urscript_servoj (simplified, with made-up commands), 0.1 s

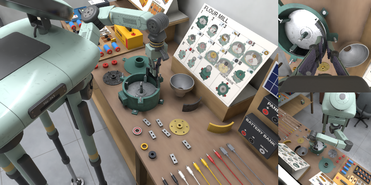R joints -30 112 65 119 59 100 23, 517 -218 951, 0 0 -100, 87 -50 0, 10. Torso joints 552. Base. Camera -224 -598 1651, 59 38 -71, 53 -85 0
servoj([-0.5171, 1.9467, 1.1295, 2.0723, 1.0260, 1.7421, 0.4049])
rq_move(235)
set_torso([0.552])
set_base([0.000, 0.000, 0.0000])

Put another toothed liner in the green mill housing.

servoj([-0.5188, 1.9346, 1.1460, 2.0893, 1.0421, 1.7271, 0.4011])
rq_move(255)
